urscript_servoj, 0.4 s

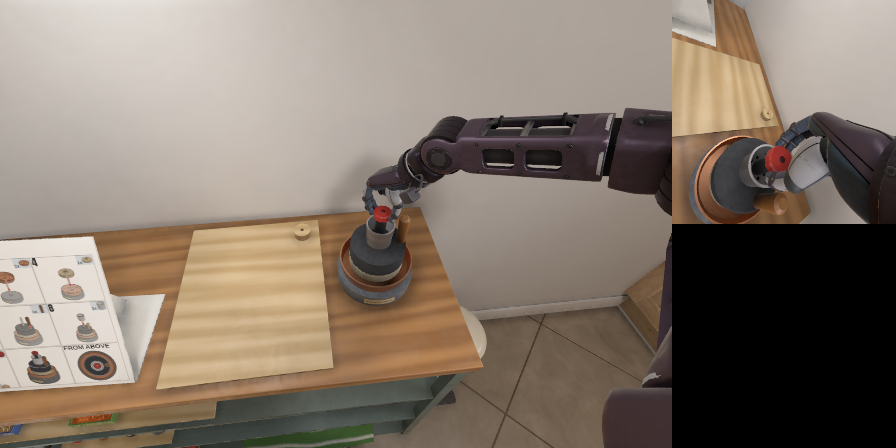R joints 105 47 -121 97 92 -37 10, 540 -154 220, -7 -5 -100, 77 64 -9, 32, tips 13 16 105, 20 60 106, 5 61 106, -8 34 55, -18 33 50. Torso joints 805. Base. Camera 130 -12 664, 66 -8 -75, -13 -99 0
servoj([1.8246, 0.8211, -2.1182, 1.6996, 1.6090, -0.6408, 0.1722])
rq_move(155)
set_thumb([0.013, 0.016, 0.105])
set_index([0.020, 0.060, 0.106])
set_middle([0.005, 0.061, 0.106])
set_ring([-0.008, 0.034, 0.055])
set_little([-0.018, 0.033, 0.050])
set_torso([0.805])
set_base([0.000, 0.000, 0.0000])

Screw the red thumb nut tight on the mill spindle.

servoj([1.8357, 0.8136, -2.1262, 1.7744, 1.3384, -0.7024, 0.6363])
rq_move(209)
set_thumb([0.014, 0.026, 0.103])
set_index([0.019, 0.055, 0.105])
set_middle([0.005, 0.053, 0.104])
set_ring([-0.008, 0.034, 0.053])
set_little([-0.017, 0.033, 0.048])
set_base([0.000, 0.000, -0.0001])
